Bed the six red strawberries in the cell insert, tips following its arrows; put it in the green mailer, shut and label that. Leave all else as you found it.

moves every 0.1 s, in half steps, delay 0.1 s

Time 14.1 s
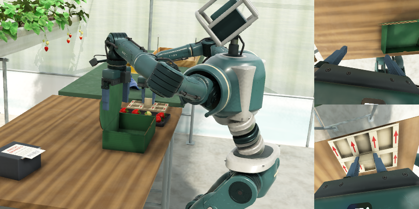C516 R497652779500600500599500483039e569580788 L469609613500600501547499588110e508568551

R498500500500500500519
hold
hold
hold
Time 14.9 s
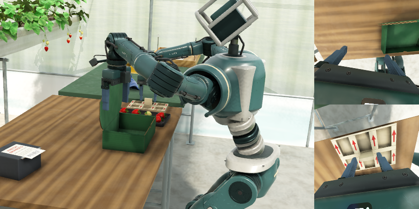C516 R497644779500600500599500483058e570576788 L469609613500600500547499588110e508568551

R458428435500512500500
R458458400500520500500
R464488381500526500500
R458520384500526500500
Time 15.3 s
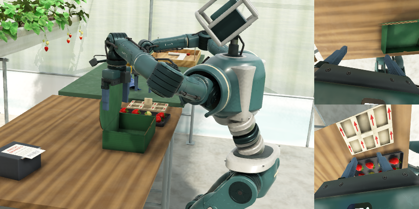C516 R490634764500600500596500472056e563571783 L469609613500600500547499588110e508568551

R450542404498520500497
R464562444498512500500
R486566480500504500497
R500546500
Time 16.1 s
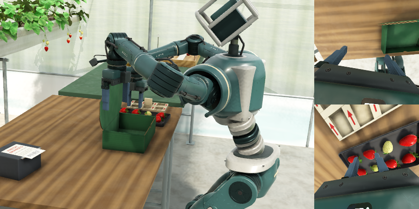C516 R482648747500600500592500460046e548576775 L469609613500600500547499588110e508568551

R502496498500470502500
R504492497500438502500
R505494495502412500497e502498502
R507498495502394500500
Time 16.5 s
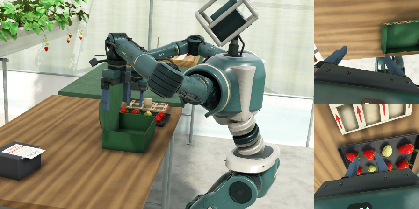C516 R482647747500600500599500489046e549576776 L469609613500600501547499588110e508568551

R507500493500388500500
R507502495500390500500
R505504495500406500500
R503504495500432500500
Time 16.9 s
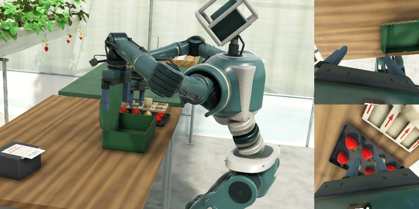C516 R484647745500600500573500568043e550578777 L469609613500600501547499588110e508568551

R502504498500464500500
R500504500500488500500
R500502500500498500500
hold
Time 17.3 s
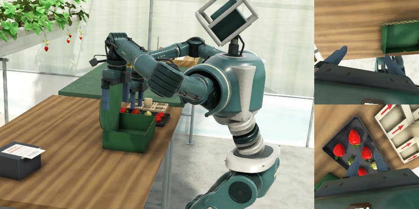C516 R484648745500600500561500579043e550579777 L469609613500600501547499588110e508568551

hold
R500520500500504500500
R500538500500506500500
R502540500
R500528500
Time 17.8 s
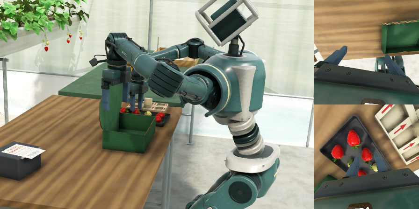C516 R484652745500600500562500578043e549581777 L469609613500600500547499588110e508568551

R500516500
R500506500
hold
R500500500500500500497
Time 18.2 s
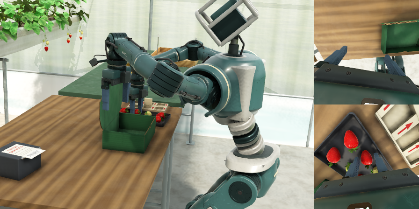C516 R484656745500600500563500578043e549583777 L469609613500600500547499588110e508568551

R500500500500500500496
hold
R500500500500500500497
hold
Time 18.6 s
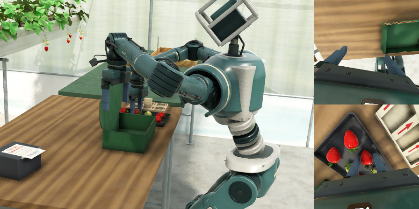C516 R484656745500600500563500578039e549583777 L469609613500600500547499588110e508568551

R500500500500500500497
hold
R500500500500500500497
hold
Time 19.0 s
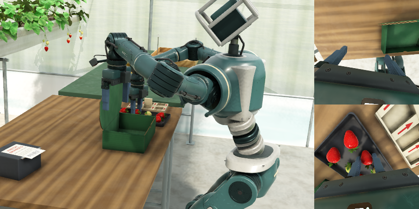C516 R484656745500600500563500578032e549583777 L469609613500600500547499588110e508568551

hold
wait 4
R500468508500510500500
R498440521500522500500
R493440548500552500500e518466507
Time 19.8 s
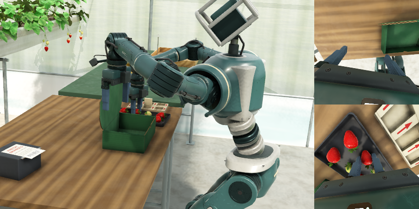C516 R484654746500600500565500576031e549582777 L469609613501600500547499588110e508568551

R493464575500580500500
R490484592500596500500
R492500591500598500500
R491524579500586500500
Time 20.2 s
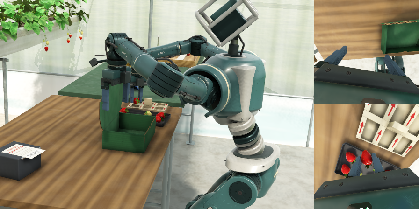C516 R482645760500600500594500535031e553577779 L469609613500600501547499588110e508568551

R493542565500570500500
R495546538500542500500
R499538515502516500500
R500522502
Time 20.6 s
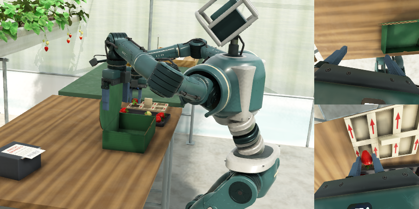C516 R481651773500600499599500485031e554581780 L469609614500600500547499588110e508568551

R500508500
hold
hold
hold
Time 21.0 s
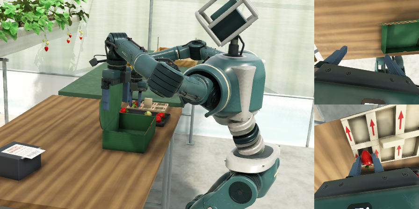C516 R481655773500600500599500483031e553583780 L469609613500600500547499588110e508568551

R500500500500500500513
hold
hold
hold
R499488496500490500500
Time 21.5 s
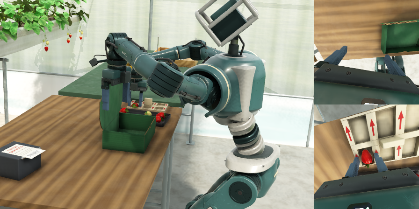C516 R481655773500600500599500483044e553583780 L469609613500600500547499588110e508568551

R498468490500474498500
R495460483499450494500
R491468473500424492500
R487482468502404491500
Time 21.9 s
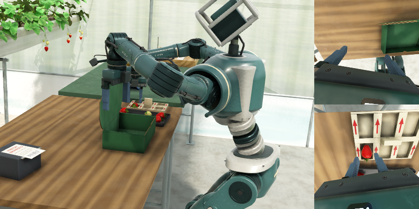C516 R480649771503600500600497509044e552581779 L469609613500600500547499588110e508568551

R487490468504398491500e468490474
R488496470506400491500
R487496468509398492500
R485500468509398494500
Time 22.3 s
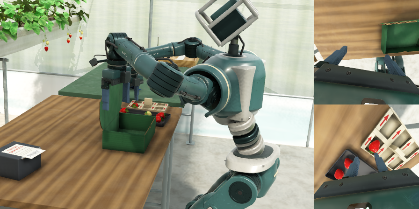C516 R478646764507599508567490574044e547579774 L469609613500600500547499588110e508568551

R484500471509398496500
R484500469510398498500
R482500469510398500500
R482500469511400502500
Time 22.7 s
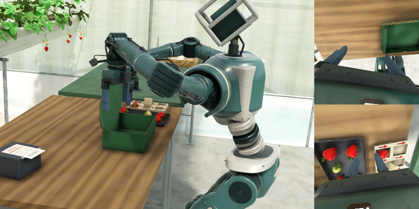C516 R474646758500598518499482598044e544579771 L469609613500600500547499588110e508568551

R479502467509400504500
R482502471507412505500
R485506478507432503500
R491506487505456503500
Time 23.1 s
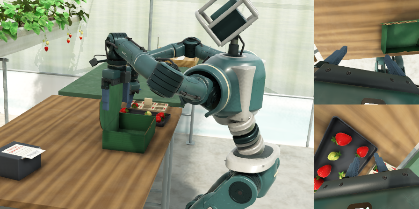C516 R470647751484597519439476575044e544579772 L469609613500600500547499588110e508568551

R496504493500480502500
R500502498
hold
hold
hold
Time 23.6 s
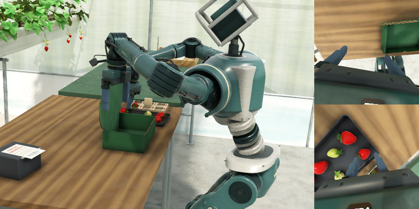C516 R469648750481597517429474566044e545579773 L469609613500600501547499588110e508568551

R502496500497524496500e489490488
R502492500493552493500
R502492498488576492500
R504496499486590493500
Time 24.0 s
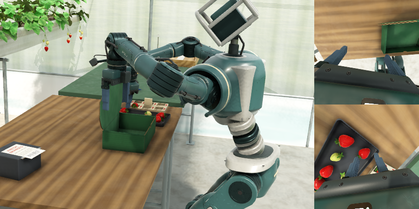C516 R470647750490598517454480586044e542578770 L469609613500600500547499588110e508568551

R502500500485598495500
R500502498484600499500
R499502496482600502500
R497500496482594504500
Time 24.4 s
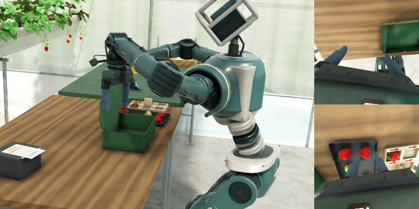C516 R470647750501600509514491599044e539580767 L469609613500600500547499588110e508568551

R498504498487578505500
R498506500493558505500
R498504498496532503500
R498502500
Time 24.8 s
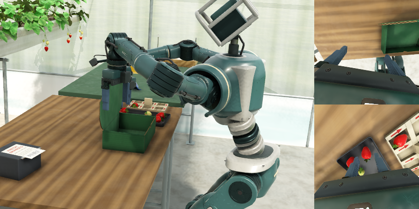C516 R469647749500600500561500579044e540582769 L469609613500600500547499588110e508568551

hold
hold
hold
R500520498500508500500
R500538498500514500500
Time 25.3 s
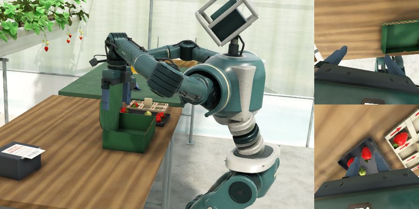C516 R469648749500600500562500578044e540582769 L469609613500600501547499588110e508568551

R500542498500510500500
R500530498e497506496
R500516500
hold
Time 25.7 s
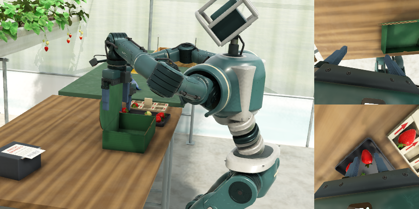C516 R469655749500600500567500574044e539585768 L469609613500600500547499588110e508568551

hold
R500500500500500500497
R500500500500500500496
hold
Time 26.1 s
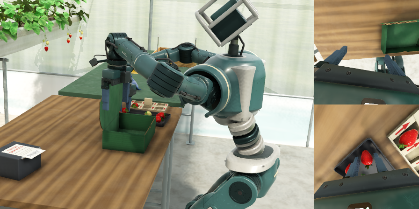C516 R469656749500600500567500574040e539585768 L469609613500600501547499588110e508568551

R500500500500500500497
hold
R500500500500500500497
hold
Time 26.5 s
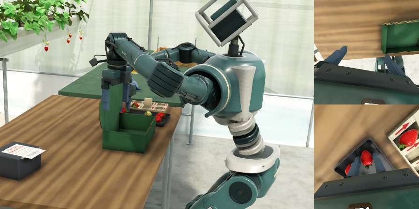C516 R469656749500600500567500574034e539585768 L469609613500600500547499588110e508568551

R500500500500500500497
hold
hold
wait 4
R507468505500508500500
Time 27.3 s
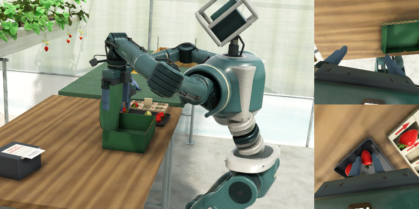C516 R469656749500600500567500574032e539585768 L469609613500600500547499588110e508568551

R517438515500520500500
R544438538500548500500
R571464559498576500500
R584486573498590500500
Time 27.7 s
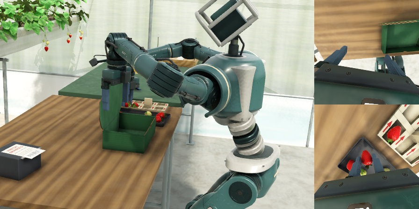C516 R474646752500600500579500561032e544579772 L469609613501600501547499588110e508568551

R584500573500592500500
R576524564500584498500
R561542551500566498500
R537546531500540498500
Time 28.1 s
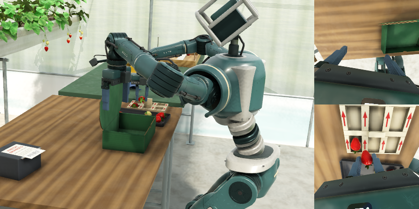C516 R491646767499600500600501501032e562577784 L469609613500600501547499588110e508568551

R513538512
R500524502
R500510500500500500500
hold
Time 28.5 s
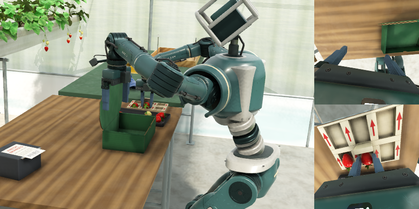C516 R496654771500600500599500484032e566580787 L469609613500600501547499588110e508568551

hold
hold
R500500500500500500512
hold
hold
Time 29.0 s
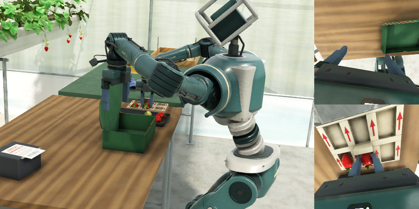C516 R496655771500600500599500483034e566580787 L469609613500600500547499588110e508568551

hold
R503486493500492500500
R510460480500476500500
R522452459500448500500e515472501
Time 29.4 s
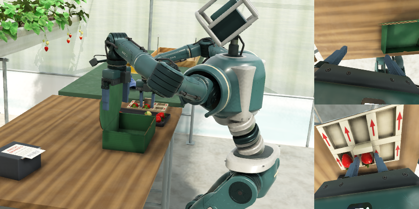C516 R496654770500600500599500485044e566580787 L469609613500600500547499588110e508568551

R534468438500418500500e515476501
R544486424500400500500
R547496417500394500500
R548498415500392500500
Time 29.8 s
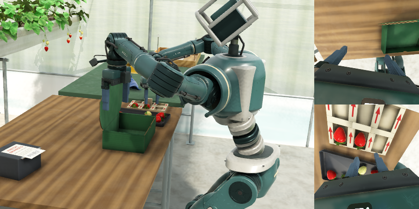C516 R503647759500600500593500538044e569575787 L469609613501600501547499588110e508568551

R547502417500392500500
R540504427500404498500e489496496
R531506443500426498500e487496495
R521506463498452500500e491502496
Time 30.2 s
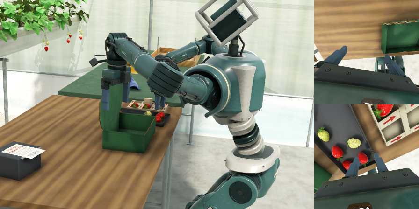C516 R513647740500600500535500594044e568575787 L469609613500600500547499588110e508568551

R511504484498478500500e498502498
hold
R500500500
hold
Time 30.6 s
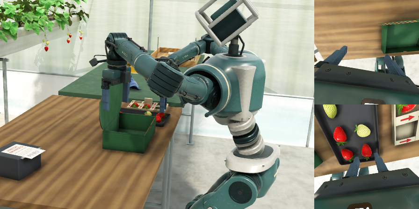C516 R515648737500600500520500598044e568575787 L469609613500600501547499588110e508568551

hold
R493520504500510500500
R489536506500516500500
R491540504500512500500
R496530503
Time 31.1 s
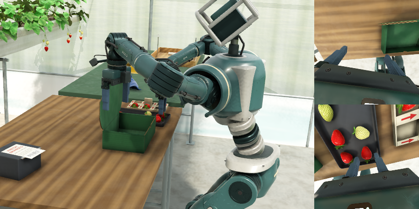C516 R513652738500600500527500596044e566578786 L469609613500600500547499588110e508568551

R500518500
hold
hold
R500500500500500500497
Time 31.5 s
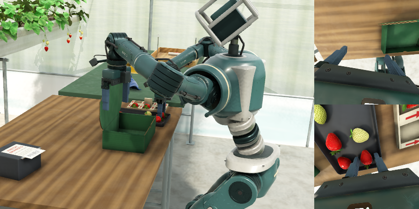C516 R513656738500600500528500596044e565579787 L469609613500600500547499588110e508568551

R500500500500500500496
hold
R500500500500500500497
hold
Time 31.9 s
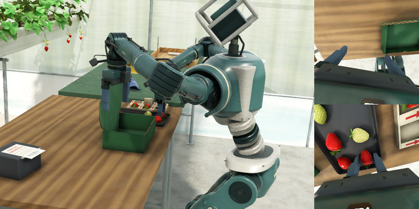C516 R513656738500600500528500596040e565579787 L469609613500600500547499588110e508568551

R500500500500500500497
hold
R500500500500500500497
hold
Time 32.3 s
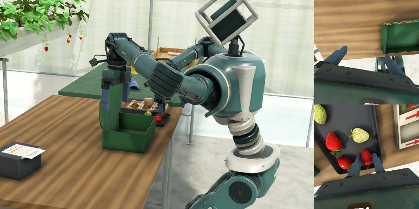C516 R513656738500600500528500596034e565579787 L469609613500600500547499588110e508568551

hold
hold
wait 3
R499470506500510500500
R497442517500524500500
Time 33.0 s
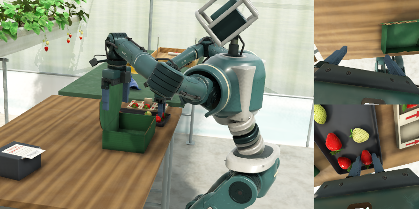C516 R513655738500600500529500596032e565579787 L469609613500600500547499588110e508568551

R496442540500554500500
R494462562500582500500e539482511
R494482573500598498500e537490511
R495494575500602498500e533496510
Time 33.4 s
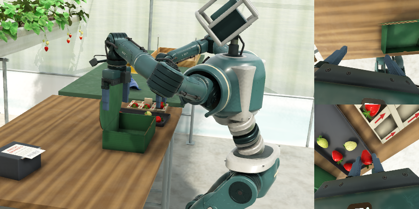C516 R512645747499600500567501574032e572575788 L469609613500600501547499588110e508568551

R495502575500602500500
R495508575502600500500
R495526564502588500500
R496542552500570500500
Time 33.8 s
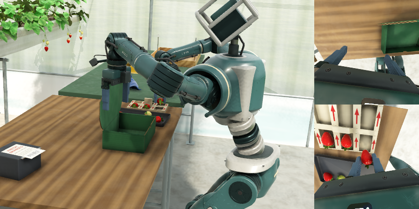C516 R511647764500600500600500502032e579576791 L469609613500600501547499588110e508568551

R498544531500542500500
R498536513
R498520500502502500500
R500510498
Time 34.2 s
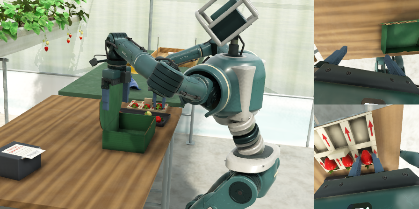C516 R511654768500600500599500483032e579579791 L469609613500600501547499588110e508568551

R500502500
hold
hold
R500500500500500500512
hold
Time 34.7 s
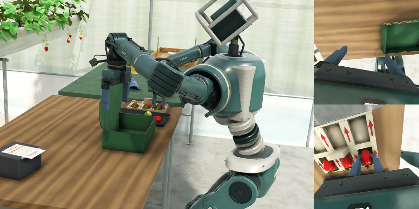C516 R511655768500600500599500483032e578579791 L469609613500600500547499588110e508568551

hold
hold
R498484492500494500500
R492460479500482500500e495478495
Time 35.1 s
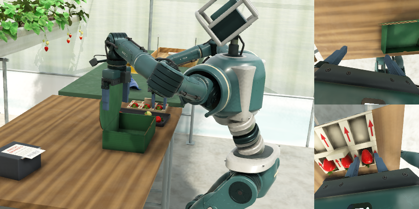C516 R511655768500600500599500483044e578579791 L469609613500600500547499588110e508568551

R482452453500462500500e477472488
R470468420500434500500e449480480
R463486397500416500500e431490473
R460496392498412500500e422494465
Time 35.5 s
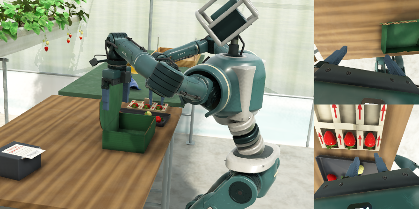C516 R506647756500600500598500519044e573575789 L469609613500600500547499588110e508568551

R462500391498412500500
R460500394500412500500
R467504407500422500500
R475508427498438500500
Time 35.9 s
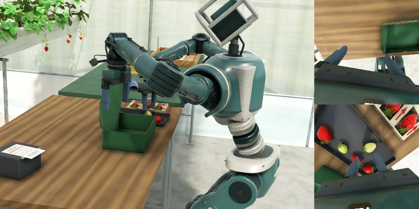C516 R498647733501600501567499574044e556575780 L469609613500600500547499588110e508568551

R483506455498460502500
R492504479
hold
R500500500500500500500
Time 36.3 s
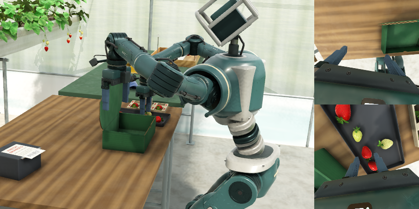C516 R495648725500600500547500588044e548576775 L469609613500600500547499588110e508568551

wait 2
R498520502500494500500
R498538502500488500500
R500540502500490500500
R500530502
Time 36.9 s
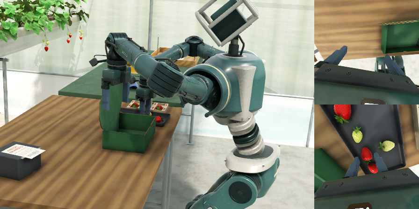C516 R494652725500600500543500590044e547578775 L469609613500600500547499588110e508568551

R500516500
hold
hold
R500500500500500500497
